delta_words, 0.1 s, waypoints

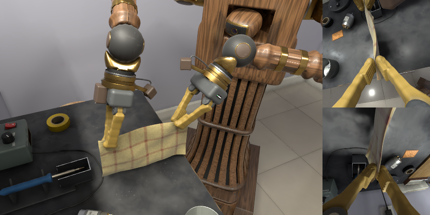R -103 396 386, -18 90 -39, 38 -31 -87, 2. L 52 394 452, -61 73 -32, -40 7 92, 2. Camera 1261, 1 62 79, 100 -2 0

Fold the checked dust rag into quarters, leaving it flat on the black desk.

R right 0 tipaway 0 open 2 L right 0 tipaway 0 close 2
